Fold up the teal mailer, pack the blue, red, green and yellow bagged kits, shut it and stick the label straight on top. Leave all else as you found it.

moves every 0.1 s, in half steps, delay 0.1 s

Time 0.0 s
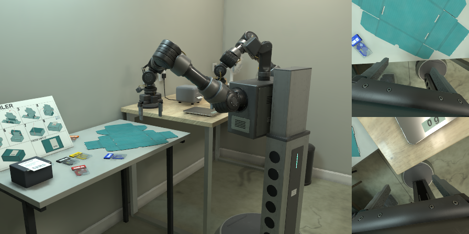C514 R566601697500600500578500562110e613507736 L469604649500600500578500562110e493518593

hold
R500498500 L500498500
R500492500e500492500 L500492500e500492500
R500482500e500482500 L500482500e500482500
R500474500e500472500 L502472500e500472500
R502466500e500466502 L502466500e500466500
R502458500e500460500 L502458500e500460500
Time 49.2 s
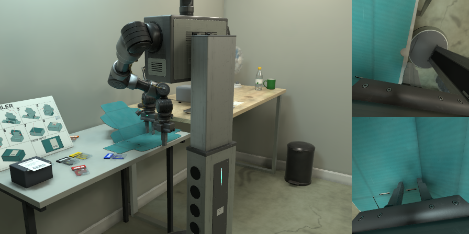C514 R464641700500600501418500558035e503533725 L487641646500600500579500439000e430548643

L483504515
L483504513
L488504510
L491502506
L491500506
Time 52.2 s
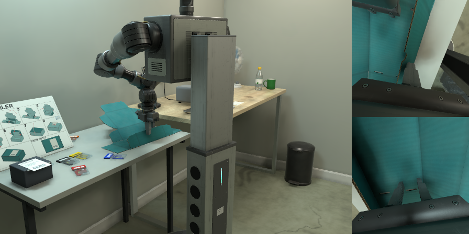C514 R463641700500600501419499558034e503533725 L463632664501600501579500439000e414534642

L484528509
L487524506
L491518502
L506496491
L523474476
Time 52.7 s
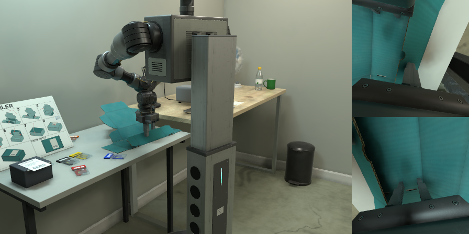C514 R463641700500600501419499558034e503533725 L461635666501600501579500438000e414536641

L545464460e515488515
L558470446502500498500e514496511
L548496422522502484500e462532456
L529520398539502467500e397572373
L494526399542500462500
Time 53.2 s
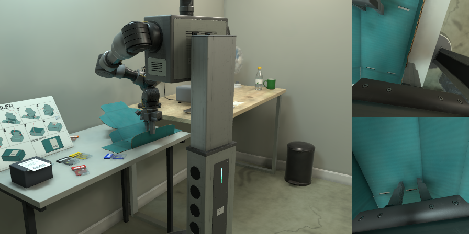C514 R463641700500600500419499558034e503533725 L472629656504600506579501438000e413536640

L468522416539498467500
L454518434536498471500
L449520437536498473500
L443522438538500471500
L446524453533500480500
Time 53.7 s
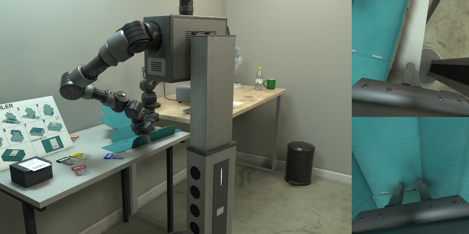C514 R463641700500600501419500558034e503533725 L467634636528590534579499439000e386552586

L458526473e496498416
L481518494e500500478
L493510503502500498500
hold
hold
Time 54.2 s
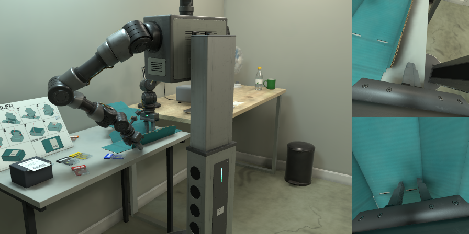C514 R463641700500600501419500558034e503533725 L458639628538579549579500438000e384553564

hold
hold
hold
hold
L488500510
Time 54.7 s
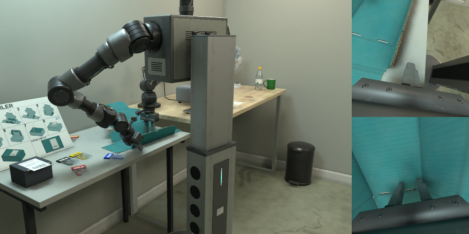C514 R463641700500600501419500558034e503533725 L458640628538578549579501439000e384553564

L471498521500502500500
L455498534500504500500
L445496542498506500500
L443488552e478464538
L449476563
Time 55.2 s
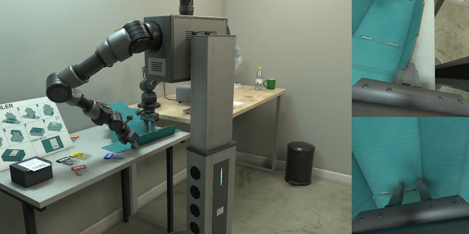C514 R463641700500600501419500558034e503533725 L452639632539578549578501437000e382549567

L469474571
L490476580
L517486579
L535494572e517510571
L555504554e524522564
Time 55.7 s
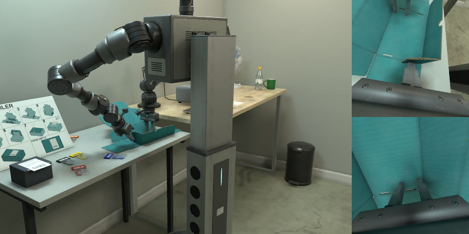C514 R463641700500600501419500558034e503533725 L444634648540579548577500436000e380544580

L560510536e528528553
L560516516
L550516504
L533512498
L509504498
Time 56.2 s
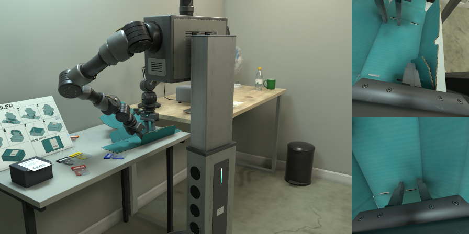C514 R463641700500600501419500558034e503533725 L458636658539579547577500436000e386550592

L468492498
L432482493
L416482471e461454449
L419492445e464458436
L406504440491502506500
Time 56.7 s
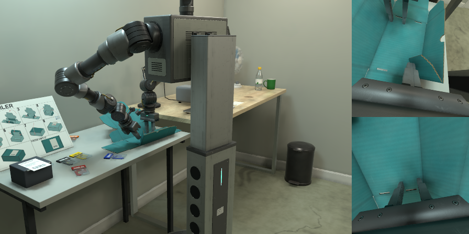C514 R463641700500600501419500558034e503533725 L450634656539579548577500436000e382546586

L387512455483500515500
L372516489475500522500
L368518519473500523500
L373516554480500516500e498462573
L391516576493500505500
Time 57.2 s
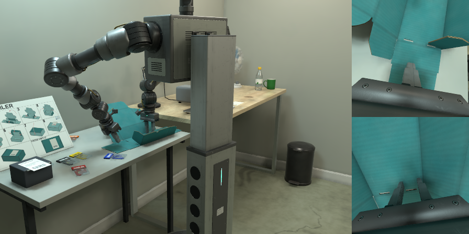C514 R463641700500600501419500558034e503533725 L422636648529589536577501436000e376534582

L435516593515500485500
L480510592534500470500
L527500540531500476500
L558484485516500489500
L573474461
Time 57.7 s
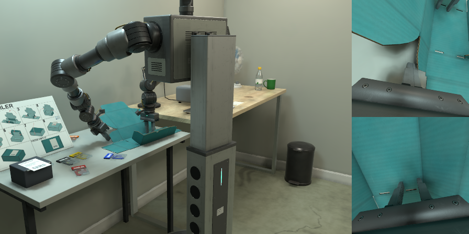C514 R463641700500600501419500558034e503533725 L409639666539580546577500436000e379538589

L573472470500500502500e491490476
L569470493491496513500e495482513
L573470514484494521500e503480556
L571480534480494527500e519486598
L564494549480496529500e537494624
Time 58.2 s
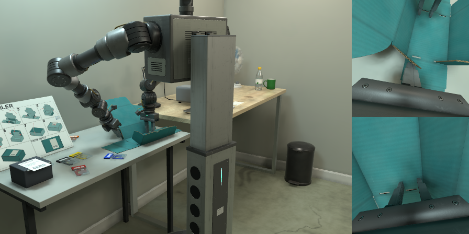C514 R463641700500600501418500558034e503533725 L426632661533584544578503437000e377536588

L547510562480496529500
L529524567482496529500
L510532561485496526500
L498534551488498520500
L494522531492498511500
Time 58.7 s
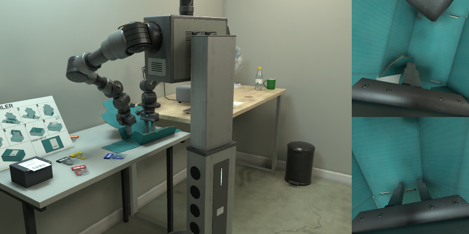C514 R463641700500600501418500558034e503533725 L437634673512594532578511439000e390536617

L496508509498500502500
L498482471506502489500
L494462436515504476500
L471464419521504465500e413486352
L450478415521504465500e426490340
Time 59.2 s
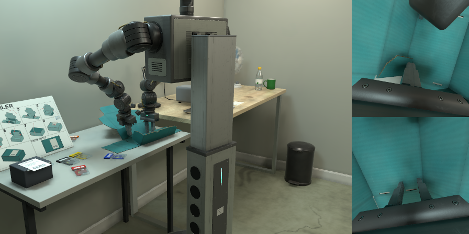C514 R463641700500600500418500558034e503533725 L436634673512594532578511439000e388536613

L450494404503504484500e450484382
L463502391482502507500e471472441
L467504389465502524500
L456502391455502530500
L446498402455502532500
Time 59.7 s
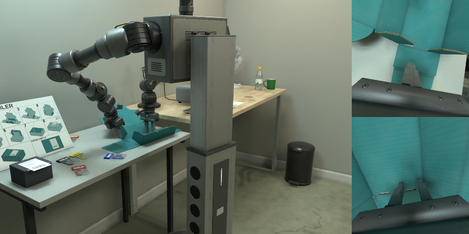C514 R463641700500600501418500558034e503533725 L427631650522592532578503437000e376530591

L447496416460500527500
L459496439472500519500e504476533
L473498460484500511500
L485498481
hold
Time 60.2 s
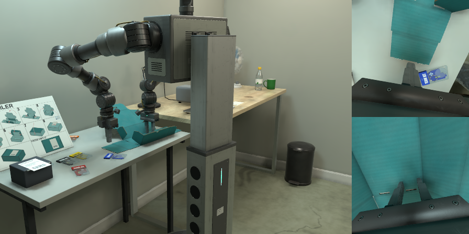C514 R463641700500600501418500558034e503533725 L416630629502600502577500436000e376524597

hold
hold
hold
hold
L496514499
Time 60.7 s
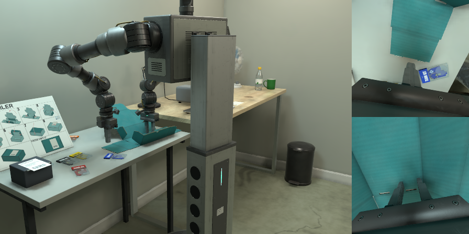C514 R463641700500600501418500558034e503533725 L415630627500600501577500436000e376524597

L493530495
L490546490
L488552489e506546471
L489544492e507542473
L495530497e505526485
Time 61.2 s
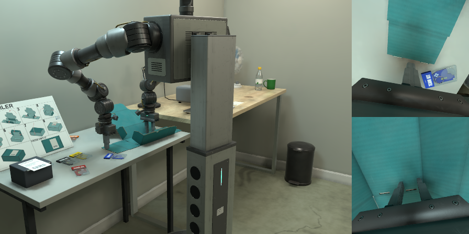C514 R463641700500600501418500558034e503533725 L413639626500600500577500436000e377529594

L501516504e504512499
L505510507
L508504512
L511504515
L511504515
